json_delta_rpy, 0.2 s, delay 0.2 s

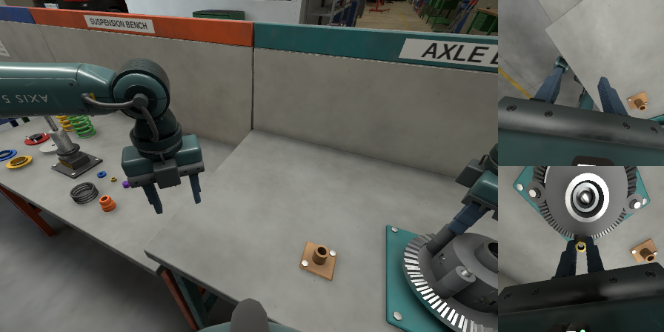R 352 -380 144, 0 0 -100, -62 78 0, 16. L 385 133 164, 0 0 -100, 36 -93 0, 58. Base. Camera 114 0 474, 77 0 -64, 0 -100 0

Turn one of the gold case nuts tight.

{"right": {"position": {"x": -0.2, "y": 0.3, "z": -0.1}, "rotation": {"roll": 0.1, "pitch": 0.4, "yaw": -25.2}, "grip": 0.00}}
